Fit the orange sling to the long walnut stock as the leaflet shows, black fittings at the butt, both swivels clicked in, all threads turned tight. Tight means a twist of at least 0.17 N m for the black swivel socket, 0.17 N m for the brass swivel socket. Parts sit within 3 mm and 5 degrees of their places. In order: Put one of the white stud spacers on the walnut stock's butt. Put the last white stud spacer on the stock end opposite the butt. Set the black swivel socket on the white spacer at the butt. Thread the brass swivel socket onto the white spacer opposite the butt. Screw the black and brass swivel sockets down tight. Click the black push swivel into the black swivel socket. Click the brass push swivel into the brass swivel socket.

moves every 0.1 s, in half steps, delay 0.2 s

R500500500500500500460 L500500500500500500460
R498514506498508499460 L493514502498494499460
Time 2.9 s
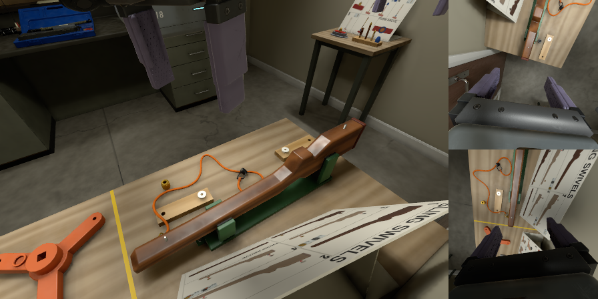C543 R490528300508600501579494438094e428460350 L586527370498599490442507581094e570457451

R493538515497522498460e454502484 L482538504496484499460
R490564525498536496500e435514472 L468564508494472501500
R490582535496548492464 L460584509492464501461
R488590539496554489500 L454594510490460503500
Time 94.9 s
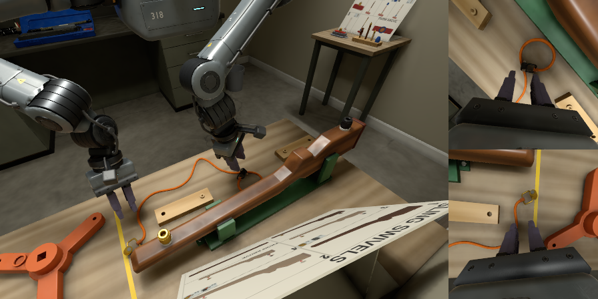C543 R433618315509594466431481430023e360516342 L504618358523596514461522411034e528511395

R524494450504458534500
R513512470505466526500
R501524486504476518500
R498520496503488510500
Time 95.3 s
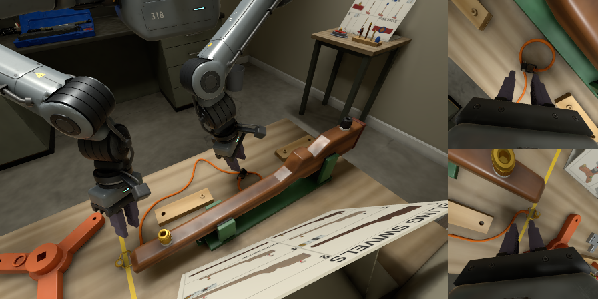C543 R439615303495595469465469412023e379511334 L504618358523596514461522411034e528511395

hold
hold
hold
R500500500
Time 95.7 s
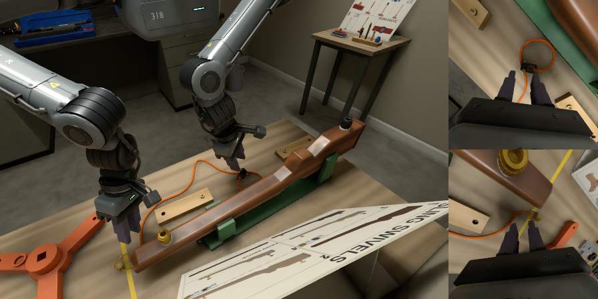C543 R439618302491595470474468409023e384512332 L504618358522596514461522411034e528511395

hold
hold
hold
hold
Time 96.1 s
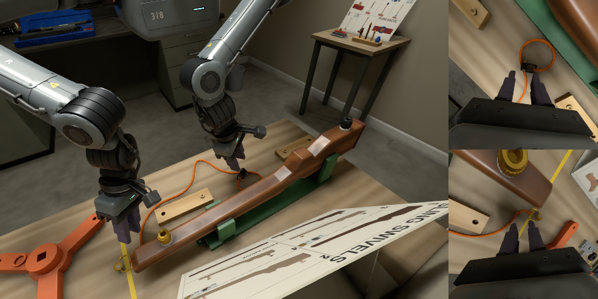C543 R439618302491595470474468409023e384512332 L504618358522596514461522411034e528511395

hold
hold
hold
hold
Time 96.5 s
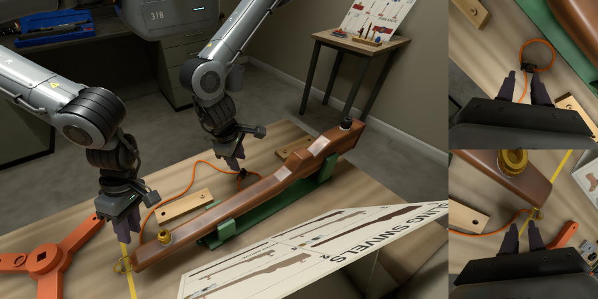C543 R439618302491595470474468409023e384512332 L504618358522596514461522411034e528511395

hold
hold
hold
hold
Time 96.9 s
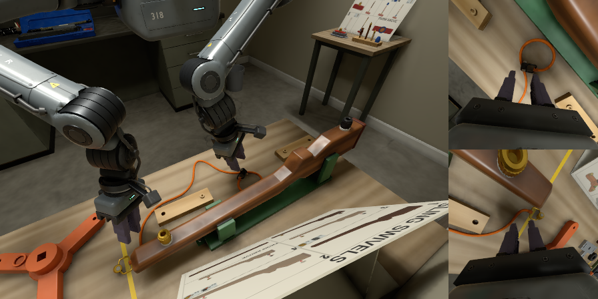C543 R439618302491595470474468409023e384512332 L504618358522596514461522411034e528511395

hold
hold
hold
hold
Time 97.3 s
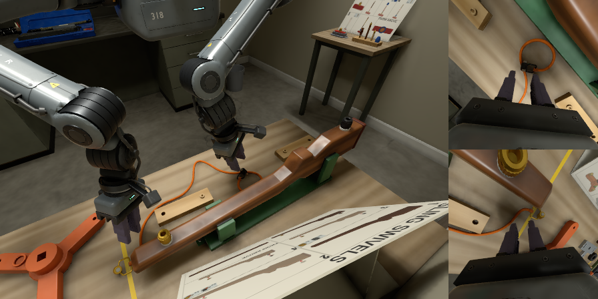C543 R439618302491595470474468409023e384512332 L504618358522596514461522411034e528511395

hold
hold
hold
hold
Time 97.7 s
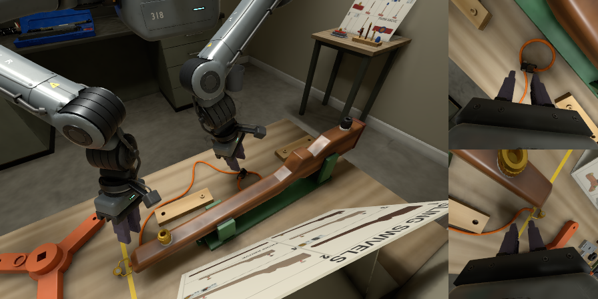C543 R439618302491595470474468409023e384512332 L504618358522596514461522411034e528511395

hold
hold
hold
hold
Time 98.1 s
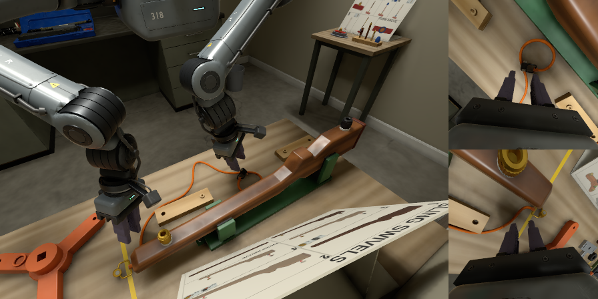C543 R439618302491595470474468409023e384512332 L504618358522596514461522411034e528511395

hold
hold
hold
hold
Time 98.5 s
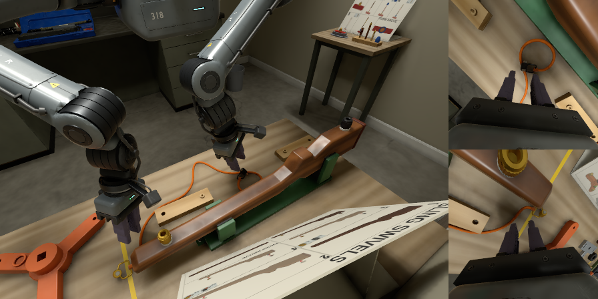C543 R439618302491595470474468409023e384512332 L504618358522596514461522411034e528511395

hold
hold
hold
hold
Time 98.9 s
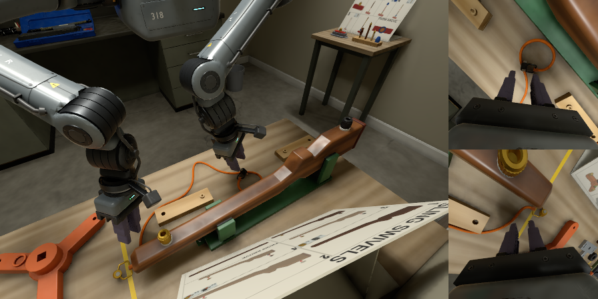C543 R439618302491595470474468409023e384512332 L504618358522596514461522411034e528511395

hold
hold
hold
hold
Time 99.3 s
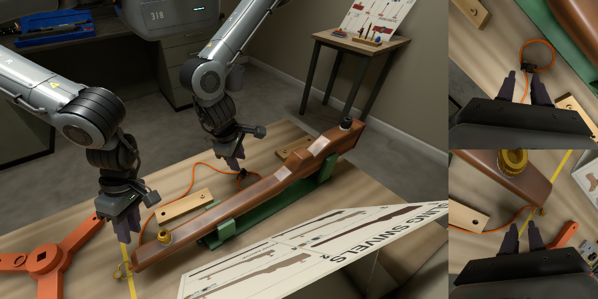C543 R439618302491595470474468409023e384512332 L504618358522596514461522411034e528511395

hold
hold
hold
hold
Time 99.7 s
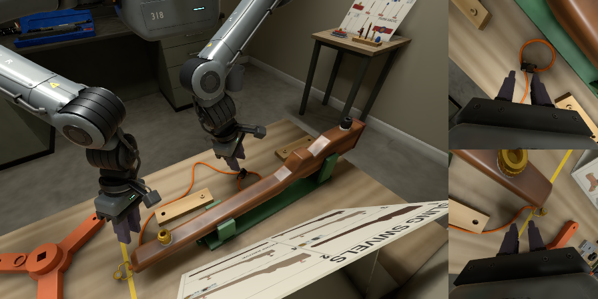C543 R439618302491595470474468409023e384512332 L504618358522596514461522411034e528511395

hold
hold
hold
hold
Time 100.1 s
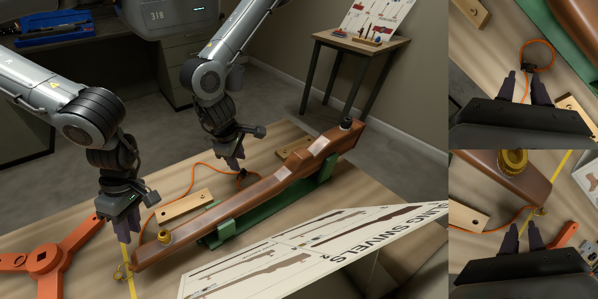C543 R439618302491595470474468409023e384512332 L504618358522596514461522411034e528511395

hold
hold
hold
hold
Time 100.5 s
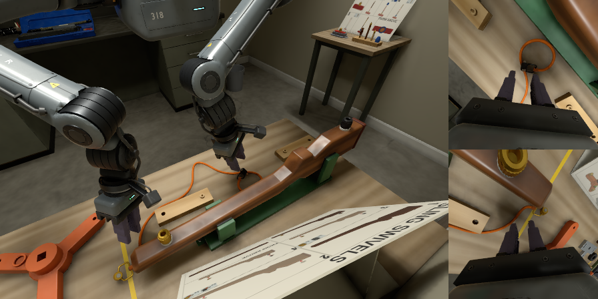C543 R439618302491595470474468409023e384512332 L504618358522596514461522411034e528511395

hold
hold
hold
hold
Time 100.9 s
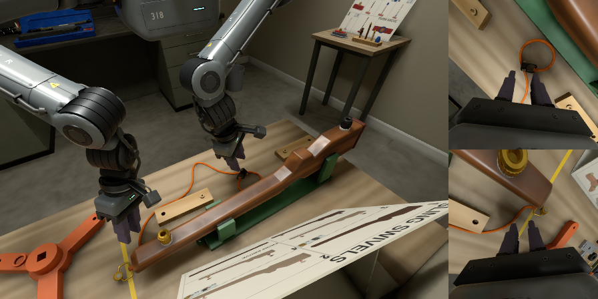C543 R439618302491595470474468409023e384512332 L504618358522596514461522411034e528511395

hold
hold
hold
hold
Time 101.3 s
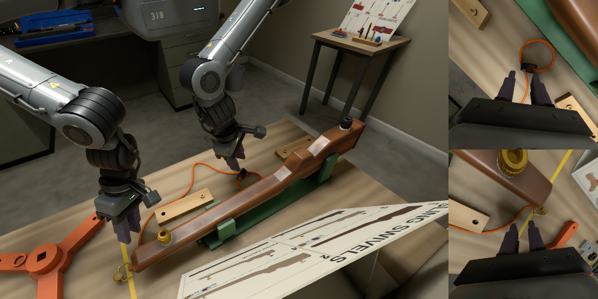C543 R439618302491595470474468409023e384512332 L504618358522596514461522411034e528511395

hold
hold
hold
hold
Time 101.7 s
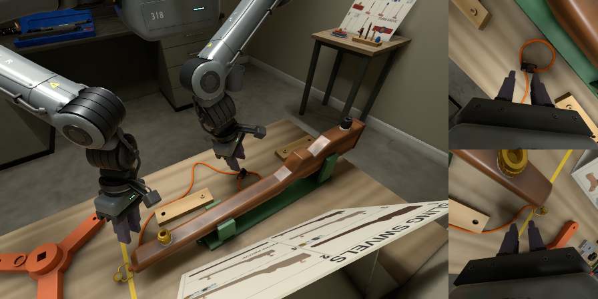C543 R439618302491595470474468409023e384512332 L504618358522596514461522411034e528511395

hold
hold
hold
hold
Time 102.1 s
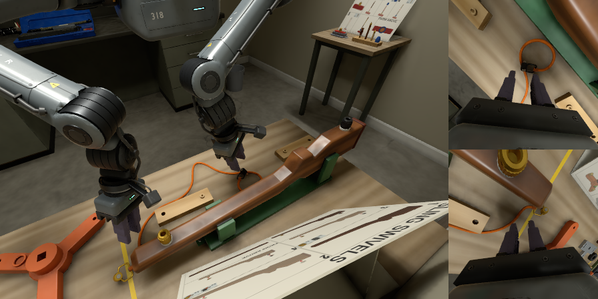C543 R439618302491595470474468409023e384512332 L504618358522596514461522411034e528511395

hold
hold
hold
hold
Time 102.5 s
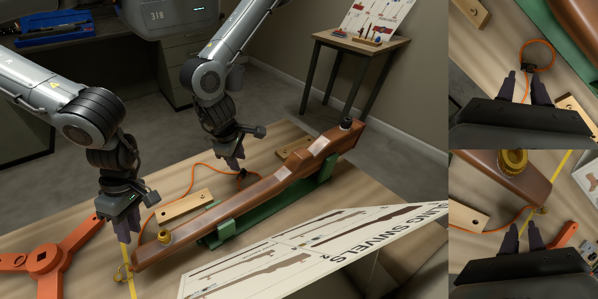C543 R439618302491595470474468409023e384512332 L504618358522596514461522411034e528511395

hold
hold
hold
hold
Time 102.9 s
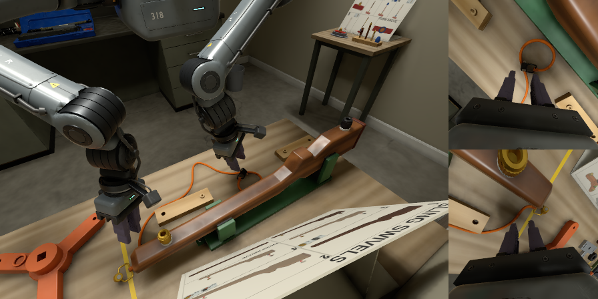C543 R439618302491595470474468409023e384512332 L504618358522596514461522411034e528511395

hold
hold
hold
hold
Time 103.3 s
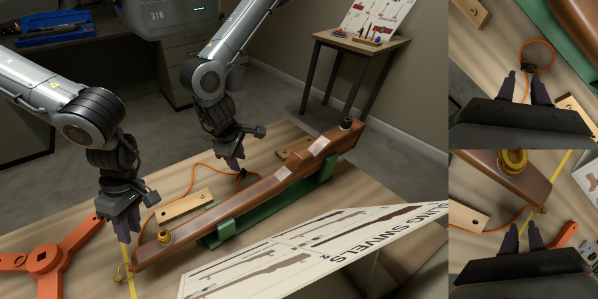C543 R439618302491595470474468409023e384512332 L504618358522596514461522411034e528511395

hold
hold
hold
hold
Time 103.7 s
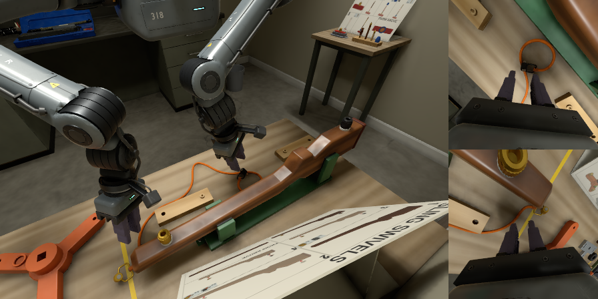C543 R439618302491595470474468409023e384512332 L504618358522596514461522411034e528511395

hold
hold
hold
hold
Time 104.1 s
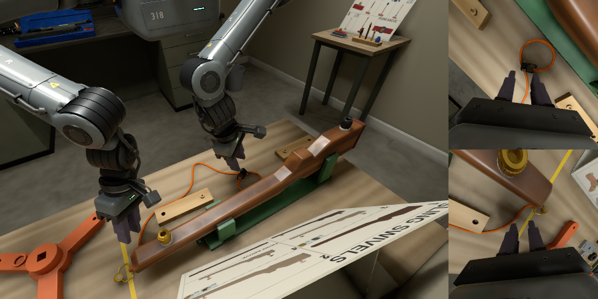C543 R439618302491595470474468409023e384512332 L504618358522596514461522411034e528511395

R501502498496514492505
R504502495494528482500
R505504494493540474500
R507504495492550468500
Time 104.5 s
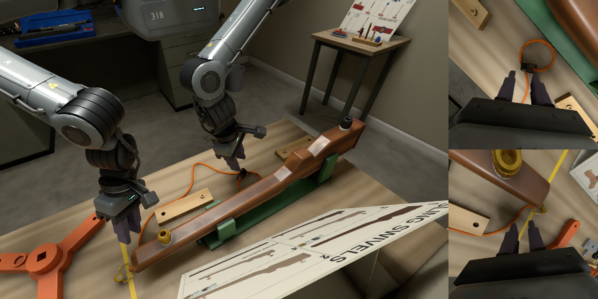C543 R439618302494595468462468413023e382513333 L504618358522596514461522411034e528511395

R507506495493554464500
R508506493494554462500e463512514
R506504492496552464500e466510514
R506504492497550465500e466512514
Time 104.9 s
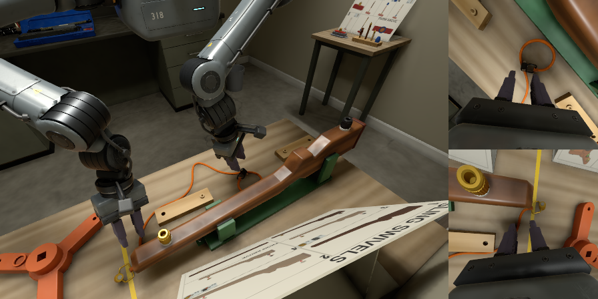C543 R441620300505593464424480438028e374516335 L504618358522596514461522411034e528511395

R504504495498540470500
R505502497499528479500
R502500497499514489500
hold
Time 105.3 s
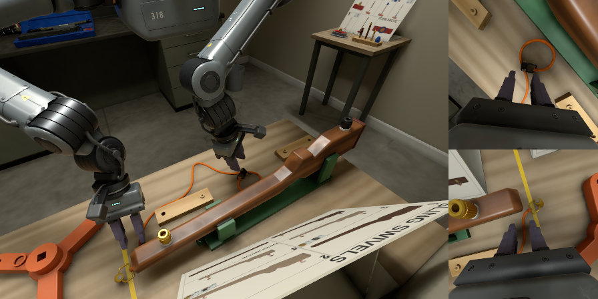C543 R442620299513591460406498465028e368519338 L504618358522596514461522411034e528511395

hold
hold
hold
hold
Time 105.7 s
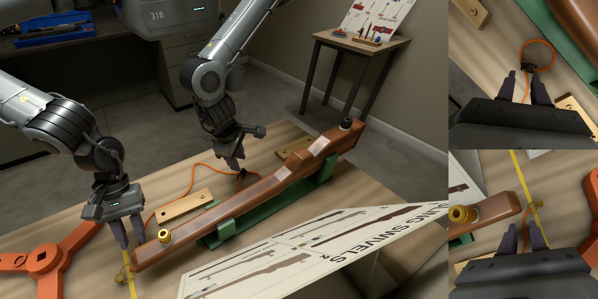C543 R442620299514590459406500467028e368519338 L504618358522596514461522411034e528511395

hold
hold
hold
hold
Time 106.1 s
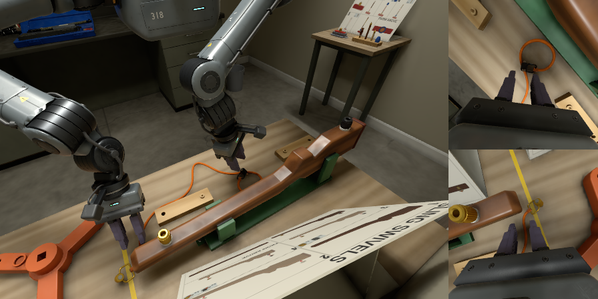C543 R442620299514590459406500466028e368519338 L504618358522596514461522411034e528511395

hold
hold
hold
hold
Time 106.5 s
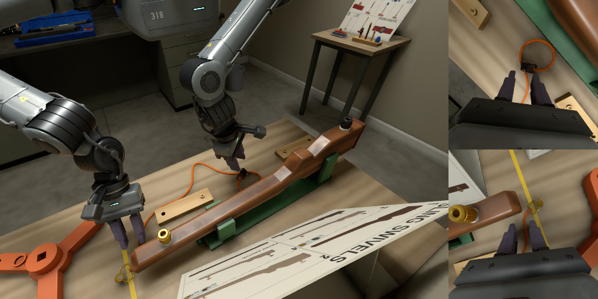C543 R442620299514590459406500466028e368519338 L504618358522596514461522411034e528511395

hold
hold
hold
hold
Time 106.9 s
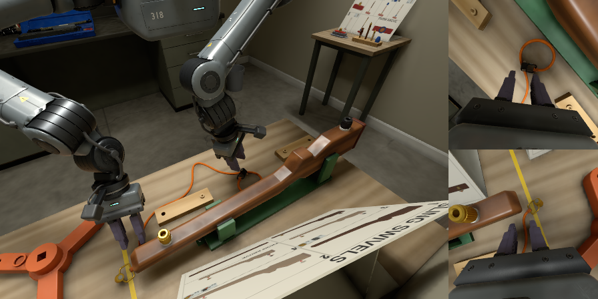C543 R442620299514590459406500466028e368519338 L504618358522596514461522411034e528511395

hold
hold
hold
hold
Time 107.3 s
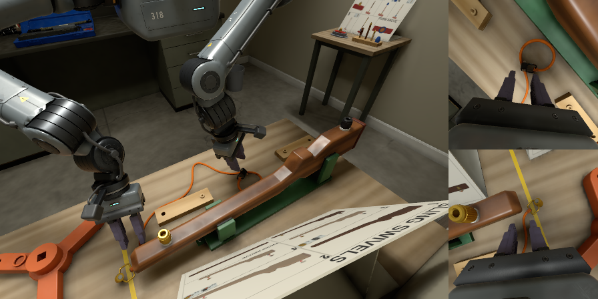C543 R442620299514590459406500466028e368519338 L504618358522596514461522411034e528511395

hold
hold
hold
hold
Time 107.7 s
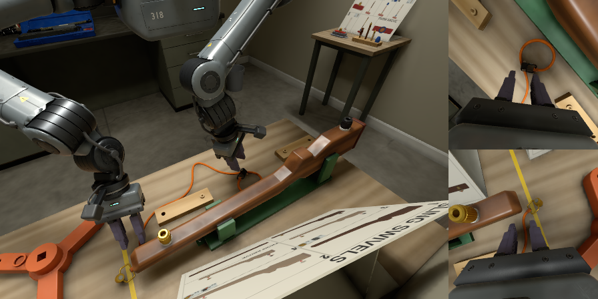C543 R442620299514590459406500466028e368519338 L504618358522596514461522411034e528511395

hold
hold
hold
hold
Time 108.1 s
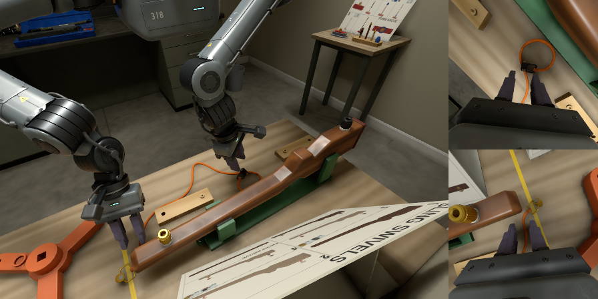C543 R442620299514590459406500466028e368519338 L504618358522596514461522411034e528511395

L503512502498502499489
L505524504498504499500
L505526507
L505522504497502500500
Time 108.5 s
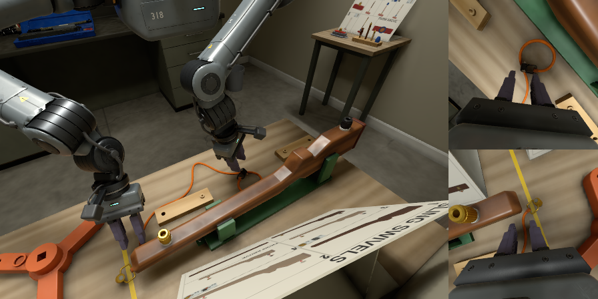C543 R442620299514590459406500466028e368519338 L504621358523596513459522411034e528513395

L505522504
L505522504500500500500
L504520501
R500500500 L504518501
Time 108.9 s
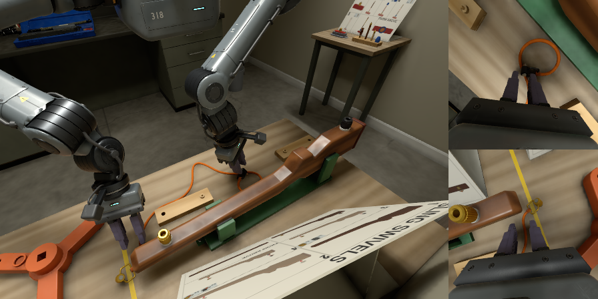C543 R442620299514590459406500466028e368519338 L505626359523596512459521411023e528516395

L503512502
hold
hold
hold
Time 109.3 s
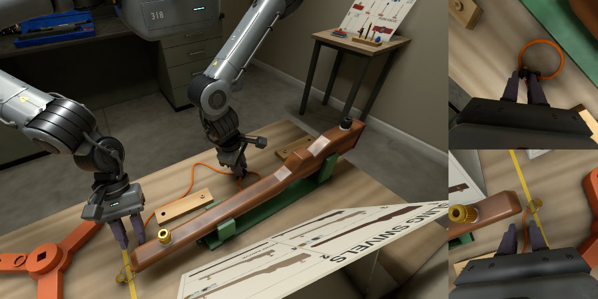C543 R442620299514590459406500466028e368519338 L506629360523596512459521411023e528518395

hold
hold
hold
hold
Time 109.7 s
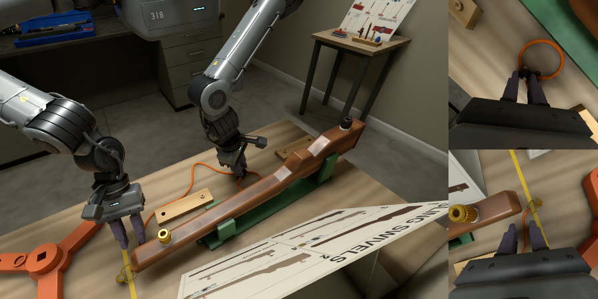C543 R442620299514590459406500466028e368519338 L506629360523596512459521411023e528518395

hold
hold
hold
hold
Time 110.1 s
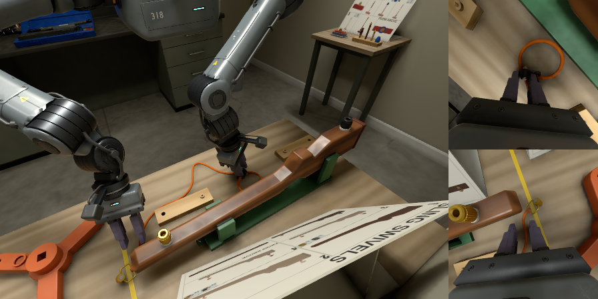C543 R442620299514590459406500466028e368519338 L506629360523596512459521411023e528517395

hold
hold
hold
hold
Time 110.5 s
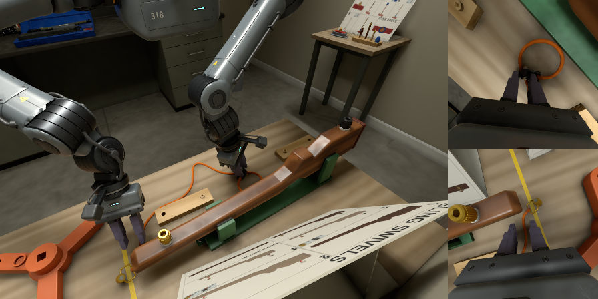C543 R442620299514590459406500466028e368519338 L506629360523596512459521411023e528517395

hold
hold
hold
hold
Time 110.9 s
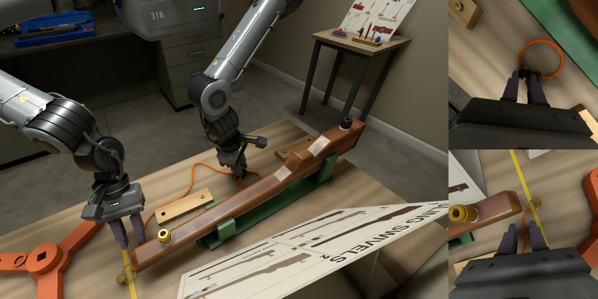C543 R442620299514590459406500466028e368519338 L506629360523596512459521411023e528517395

hold
hold
hold
hold
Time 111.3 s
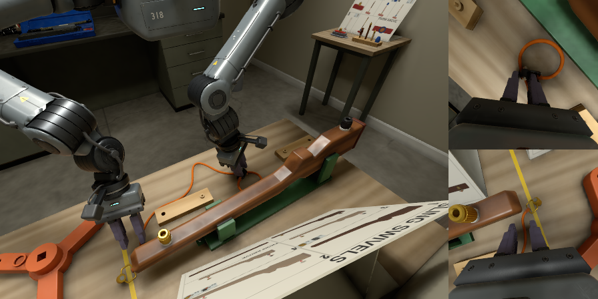C543 R442620299514590459406500466028e368519338 L506629360523596512459521411023e528517395

hold
hold
hold
hold
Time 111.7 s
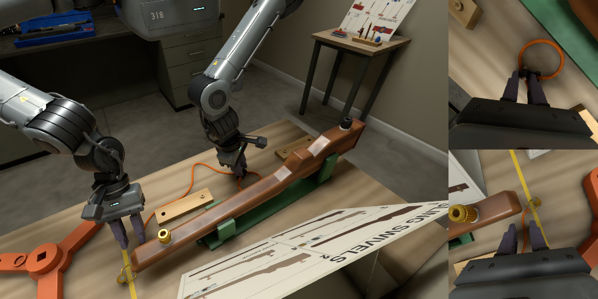C543 R442620299514590459406500466028e368519338 L506629360523596512459521411023e528517395

hold
hold
hold
hold
